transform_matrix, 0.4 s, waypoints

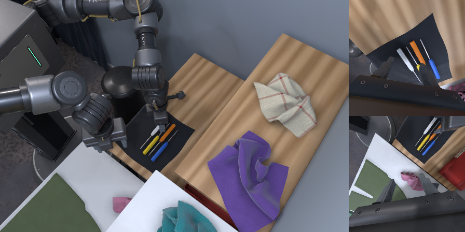R 531 -75 1054, 0 0 -100, 77 63 -1, 64. L 566 145 860, 0 0 -100, 58 -82 0, 69. Base. Camera 858 -269 1842, -23 41 -88, 90 44 -3
right matrix: -0.633 0.774 -0.004 0.531 0.774 0.633 -0.004 -0.075 -0.001 -0.006 -1.000 1.054; gripper: 0.064
left matrix: 0.817 0.577 -0.004 0.566 0.577 -0.817 -0.002 0.145 -0.005 -0.001 -1.000 0.860; gripper: 0.069
base: 0.000 0.000 0.000

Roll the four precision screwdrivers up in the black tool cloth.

right matrix: -0.397 0.918 -0.002 0.560 0.918 0.397 0.000 -0.058 0.001 -0.001 -1.000 1.006; gripper: 0.053
left matrix: 0.627 0.779 -0.006 0.604 0.779 -0.627 -0.004 0.153 -0.007 -0.002 -1.000 0.862; gripper: 0.063
